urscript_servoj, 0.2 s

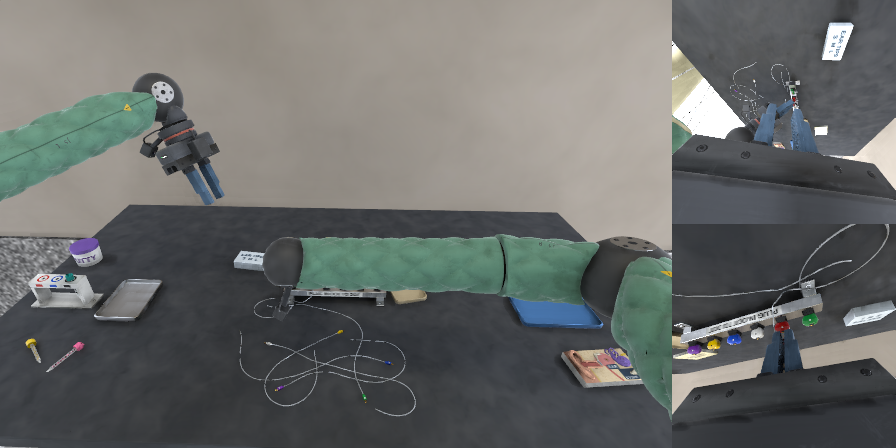R joints 81 11 -95 104 36 -87 94, 761 200 68, 68 4 -73, -5 100 1, 4. L joints 82 63 -69 97 -69 95 -66, 761 397 260, -9 -41 -91, 97 -23 0, 22. Torso joints 657. Camera 153 23 589, 84 16 -51, 18 -98 0
servoj([1.4194, 0.1959, -1.6588, 1.8129, 0.6312, -1.5128, 1.6359]) # right
rq_move(246) # right
servoj([1.4355, 1.1051, -1.1971, 1.7012, -1.2039, 1.6572, -1.1554]) # left
rq_move(204) # left
set_torso([0.657])

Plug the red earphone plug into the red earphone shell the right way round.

servoj([1.4140, 0.1954, -1.6617, 1.8120, 0.6257, -1.5113, 1.6377]) # right
rq_move(255) # right
